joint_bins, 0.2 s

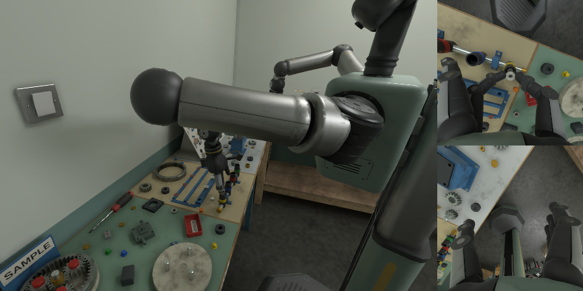R joints 136 56 -139 114 -73 18 -102, 471 -365 175, 0 -1 -100, -48 -88 1, 126, tips 0 -75 145, 23 74 147, 0 74 147, -23 74 147. L joints 106 46 -114 122 -70 15 111, 395 183 94, -19 -11 -98, -58 82 2, 15, tips 0 18 145, 23 -94 137, 0 -15 147, -23 -94 137. Torso joints 723. Base. Camera 26 685 553, 56 -72 -42, -78 -63 3

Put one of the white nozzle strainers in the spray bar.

128 128 128 128 128 128 128 255 128 128 128 128 128 128 128 128 128 128 128 128 127 127 128 127 129 127 127 0 128 128 128 128 128 128 128 128 128 128 128 128 128 128 128 128
